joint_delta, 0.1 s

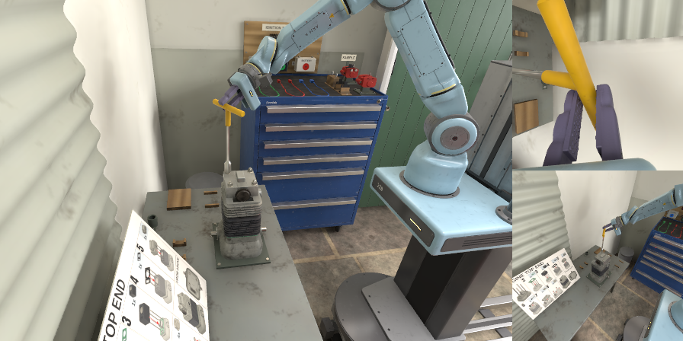R joints 29 31 10 99 66 47 -33, 674 -99 440, 71 47 -52, 47 24 85, 14. Torso joints 575. Camera 745 663 691, -18 -84 -51, -98 18 5

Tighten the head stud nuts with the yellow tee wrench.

R482481493537593424512486
